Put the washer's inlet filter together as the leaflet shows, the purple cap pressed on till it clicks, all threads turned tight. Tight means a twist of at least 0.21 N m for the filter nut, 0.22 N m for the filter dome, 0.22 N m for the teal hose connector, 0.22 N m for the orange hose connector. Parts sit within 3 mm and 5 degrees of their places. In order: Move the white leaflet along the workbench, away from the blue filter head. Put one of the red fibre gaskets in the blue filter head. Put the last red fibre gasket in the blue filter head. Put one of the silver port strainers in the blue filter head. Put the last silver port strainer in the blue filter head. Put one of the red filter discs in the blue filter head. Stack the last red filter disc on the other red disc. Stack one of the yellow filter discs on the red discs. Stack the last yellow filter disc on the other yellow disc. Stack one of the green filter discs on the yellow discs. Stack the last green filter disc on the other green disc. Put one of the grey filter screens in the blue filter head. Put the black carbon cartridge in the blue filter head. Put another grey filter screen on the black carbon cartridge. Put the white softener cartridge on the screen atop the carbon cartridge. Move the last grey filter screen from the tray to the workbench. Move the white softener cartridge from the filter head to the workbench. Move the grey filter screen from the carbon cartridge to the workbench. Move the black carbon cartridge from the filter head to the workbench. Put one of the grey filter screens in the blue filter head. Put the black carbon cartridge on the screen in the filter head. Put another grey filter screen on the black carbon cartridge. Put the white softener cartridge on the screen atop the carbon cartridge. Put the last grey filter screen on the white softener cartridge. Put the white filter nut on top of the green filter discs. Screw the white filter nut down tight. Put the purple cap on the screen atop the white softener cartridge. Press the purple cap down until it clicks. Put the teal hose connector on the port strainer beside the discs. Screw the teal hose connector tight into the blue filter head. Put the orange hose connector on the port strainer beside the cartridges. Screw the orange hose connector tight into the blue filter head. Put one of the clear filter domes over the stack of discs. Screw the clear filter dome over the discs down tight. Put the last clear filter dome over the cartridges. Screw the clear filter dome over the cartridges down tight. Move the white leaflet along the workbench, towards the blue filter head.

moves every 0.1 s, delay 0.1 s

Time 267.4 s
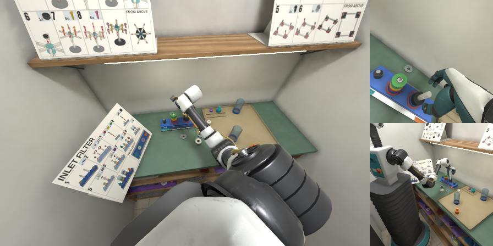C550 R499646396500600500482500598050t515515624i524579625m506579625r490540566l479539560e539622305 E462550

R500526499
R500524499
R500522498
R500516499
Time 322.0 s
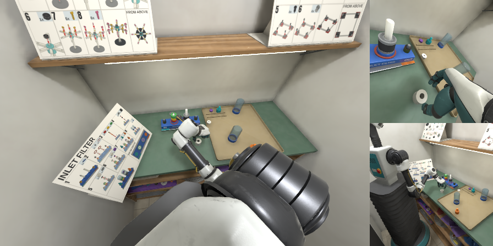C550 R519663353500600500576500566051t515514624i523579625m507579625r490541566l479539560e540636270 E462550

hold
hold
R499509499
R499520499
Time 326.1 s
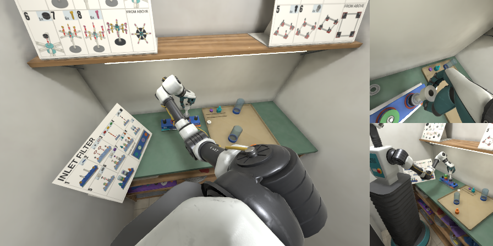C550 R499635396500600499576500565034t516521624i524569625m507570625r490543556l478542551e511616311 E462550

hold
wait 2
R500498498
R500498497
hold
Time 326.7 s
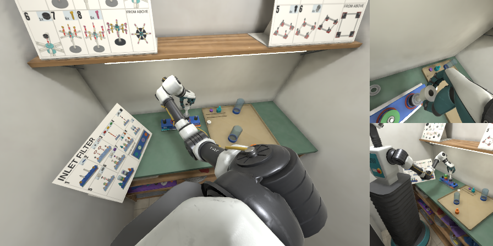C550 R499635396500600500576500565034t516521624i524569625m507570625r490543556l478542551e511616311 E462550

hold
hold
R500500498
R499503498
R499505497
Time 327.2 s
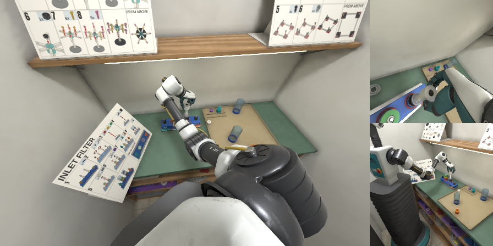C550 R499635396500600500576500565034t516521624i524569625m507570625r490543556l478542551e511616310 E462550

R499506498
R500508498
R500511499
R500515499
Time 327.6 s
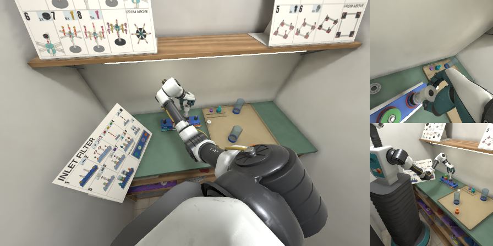C550 R499639395500600500576500565034t516521624i524569625m507570625r490543556l478542551e512617309 E462550

R500518499
R500518498
R500515498
R499511498
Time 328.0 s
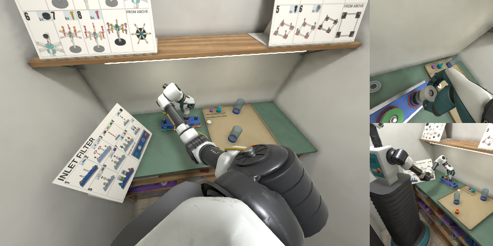C550 R499646395500600500576500565034t516521624i524569625m507570625r490543556l478542551e512618308 E462550

R499507498
R500504499
hold
hold
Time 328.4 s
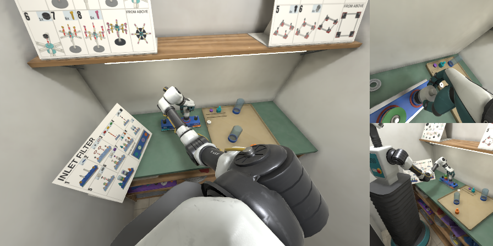C550 R499650395500600500576500565034t516521624i524569625m507570625r490543556l478542551e512619307 E462550

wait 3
Rt501506499i499497499m500498499
Rt501500500i500499500m500499500
Rt500498500i500502500m500502500
Rt500496500i500504500m500504500
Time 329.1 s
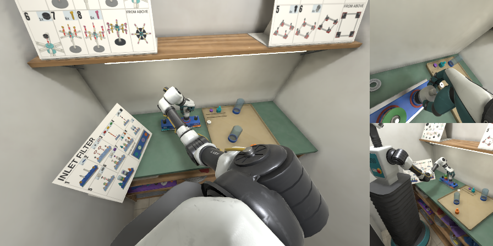C550 R499650395500600500576500565036t516520624i524570625m507571625r490543556l478542551e512619307 E462550

Rt499493500i500509500m500508500r500499502l500499501
Rt499495500r500499504l501498505
R499498498t499498500l500499503
Rr500499506l501498505
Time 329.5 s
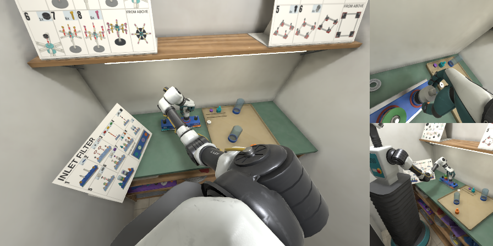C550 R499650395500600500576500565049t515514624i524578625m507578625r490542558l478541553e512619307 E462550

R499489498l501499504
R500474499r500499505
R508465504501501501500r500500502l500500502
R522468513503505502500r500500502
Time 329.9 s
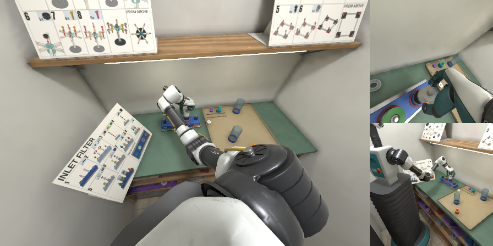C550 R499646395500600500576500565050t515514624i524579625m507579625r490541564l479539558e512619308 E462550

R535482522504507503500
R542498528504507503500
R545512530504507503500
R543520528504507502500
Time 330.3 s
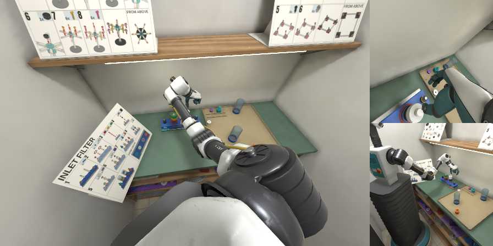C550 R512640405496600505581500558050t515514624i524579625m507579625r490541566l478539559e522614316 E462550

R538523524504507502500
R531524519504507502500
R520519512504505502500
R510510505
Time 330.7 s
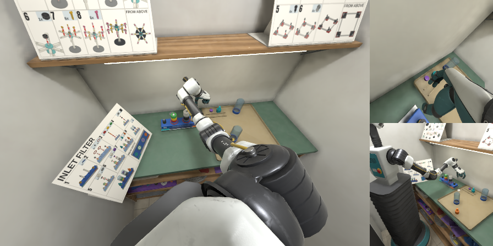C550 R526650415494599510586501550050t515514624i524579625m507579625r490541566l478539559e527611319 E462550

hold
hold
hold
B501502505
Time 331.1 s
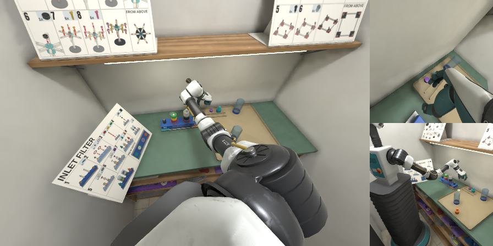C550 R528651416493599511587500549050t515514624i524579625m507579625r490541566l478539559e528611319 E462550

B505509519
B510517536
B513524551
B514528558
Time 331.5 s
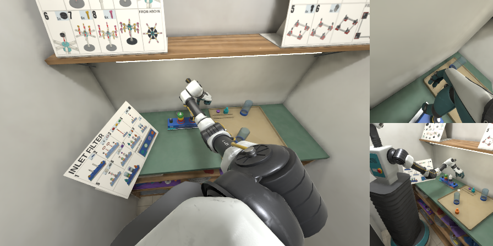C550 R526651416493599512587500550050t515514624i524579625m507579625r490541566l478539559e526611318 E462550

R497499499 B514528557
B512522546
B508515531
hold
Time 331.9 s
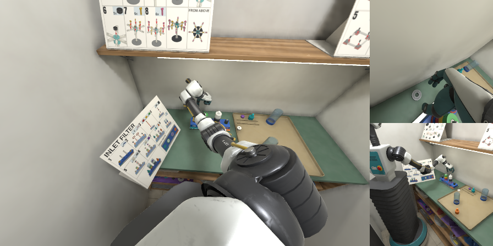C550 R529651416494599511587500549050t515514624i524579625m507579625r490541566l478539559e531611319 E462550

hold
hold
hold
hold
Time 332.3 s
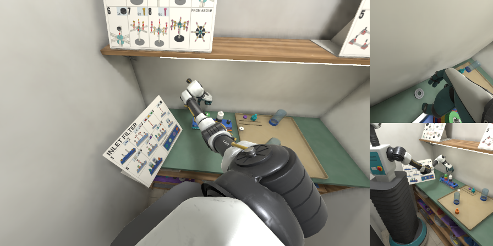C550 R528652416493599511587500549050t515514624i524579625m507579625r490541566l478539559e527611319 E462550

hold
hold
hold
hold
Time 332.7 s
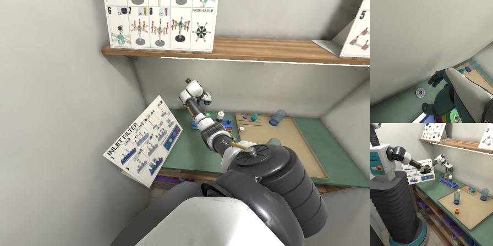C550 R528651416493599511587500549050t515514624i524579625m507579625r490541566l478539559e528611319 E462550

hold
hold
R506499503501501500500
R512501507501502500500
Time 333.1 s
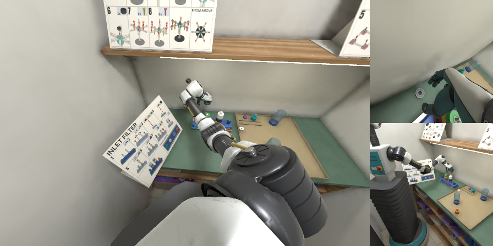C550 R528652417493599512587500549050t515514624i524579625m507579625r490541566l478539559e528611319 E462550

R516502509502503501500
R515502508502503501500
R510501504
R504499501501501500500
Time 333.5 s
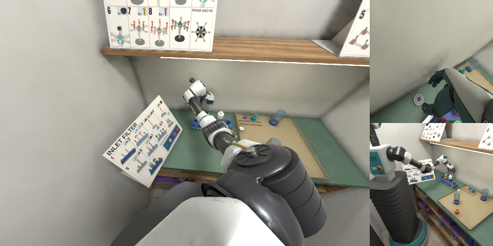C550 R533653420493599514589500546050t515514624i524579625m507579625r490541566l478539559e529608321 E462550

R501498499
hold
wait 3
R500503498e500504501
R499511498e500512501
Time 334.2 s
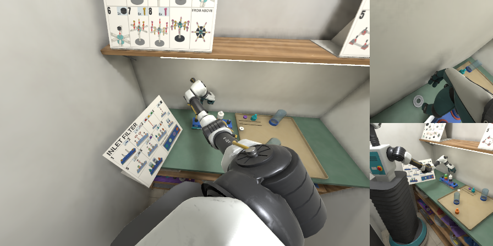C550 R534653420493599514589500546050t515514624i524579625m507579625r490541566l478539559e529608321 E462550

R499521498e499520501
R500524498e500523502
R500522499e500523502
R500516499e502523502
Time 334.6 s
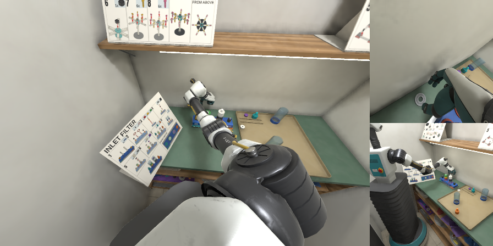C551 R534655420493599514589500546050t515514624i524579625m507579625r490541566l478539559e529610321 E462550

Re502516502
hold
hold
R500498498
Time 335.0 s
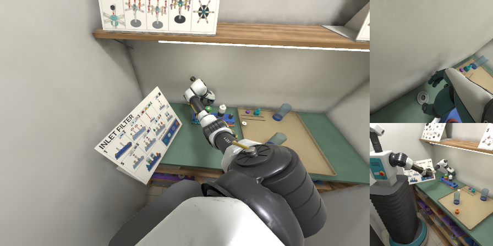C551 R535652419493599514589500546050t515514624i524579625m507579625r490541566l478539559e531608320 E462550

hold
hold
R500506499497498499500
R500514499495496497500
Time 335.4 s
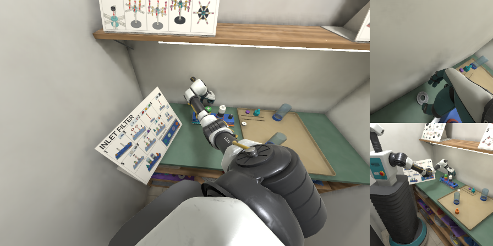C551 R535653419493599514589500546050t515514624i524579625m507579625r490541566l478539559e531609320 E462550

R500519499495496497500
R500518499497497498500
R500517499
R499515499
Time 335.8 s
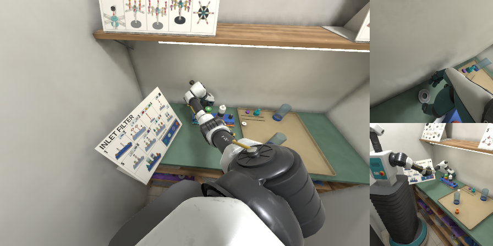C551 R535660419496600508587500550050t515514624i524579625m507579625r490541566l478539559e527607322 E462550

R500511498500500500500
R500507498
R500503498
hold
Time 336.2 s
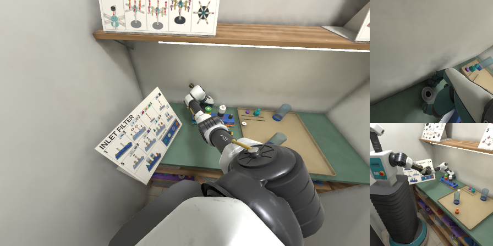C551 R535665419496600507586500550050t515514624i524579625m507579625r490541566l478539559e525606323 E462550

R500500498
hold
hold
R497500496
R495500495499500500500m499501501
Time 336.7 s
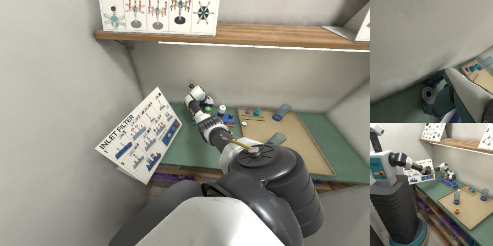C551 R535666420496600507586500550050t515514624i524579625m507579625r490541566l478539559e524605323 E462550

R493500493498498499500
R492500493497497499500
R491500492497497499500m500498500
R490500492497497499500
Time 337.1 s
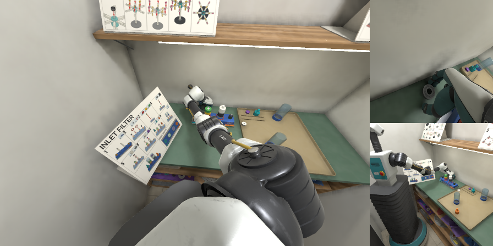C551 R533666418497600506585499552051t515514624i524579625m506581625r490541566l478539559e524606322 E462550

R490500491497496499500m500497500
R491500492497496498500
R492500492497497499500
R492500492498498499500m500498500
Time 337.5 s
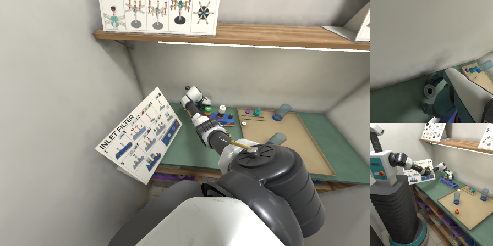C551 R530666416500600502583499556049t515515624i524579625m506579625r490541566l478539559e522608321 E462550

R493500493
R494500494
R498500497m501500500
R501500499t500498500
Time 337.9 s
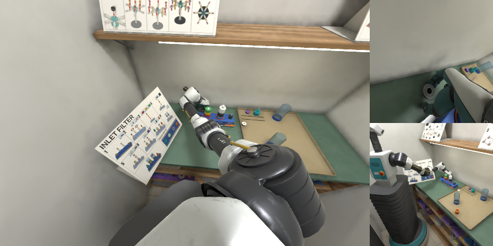C551 R527666414500600500582499557047t515516624i524579625m506578625r490541566l478539559e522609320 E462550

R503500501t500497500
R503500501m500501500
hold
Rm500502500
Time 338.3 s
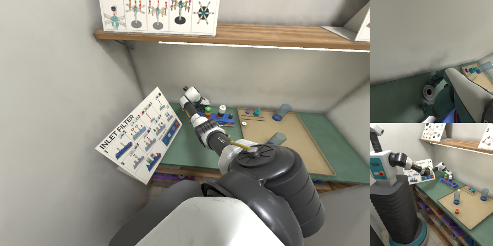C551 R528666415500600500582500557050t515513624i524578625m507577625r490541566l478539559e522608321 E462550

Rt501501500i499501500
R501499498t501502500
Rm500502501
Ri500501500
R501499498t501502500
R502499499
R502500499t500501500m499501500
R501501499
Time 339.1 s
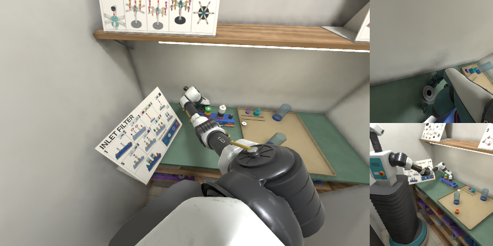C551 R529666415500600500582500557050t515514624i523579625m507579625r490541566l478539559e522608321 E462550

R501503498
R501504498
R501505498i501500500m500502501
Rt500502500
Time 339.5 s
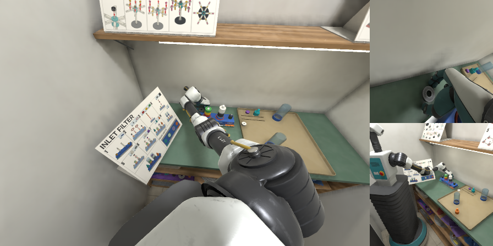C551 R529666416500600500582500557050t515514624i523579625m506578625r490541566l478539559e522607322 E462550

hold
R500505497m501502501
R500505497499500500500t500503500m501503501
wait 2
Rt500508500i499495500m501497501
Rt500511500m500496500
Rm500495500
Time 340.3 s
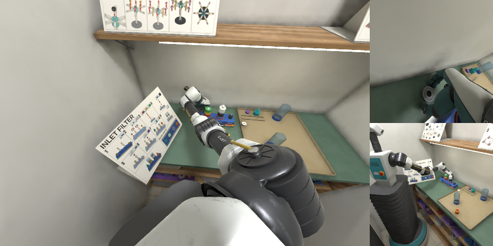C551 R529666416500600500582500557047t515515624i524577625m506578625r490541566l478539559e522607322 E462550

Rt500505500i500495500m500495500
Rt500505500m500495500
Rt501506500i500495500m500496500
hold
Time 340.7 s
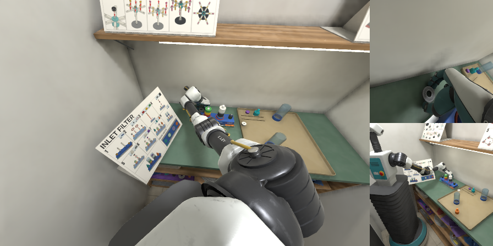C551 R529666416500600500582500557041t514517625i524573625m506572625r490541566l478539559e522607322 E462550

hold
Rt501504499i500499500
Rt501508499i500498500m500498500r500500498l501500499
Rr500500497l501500498
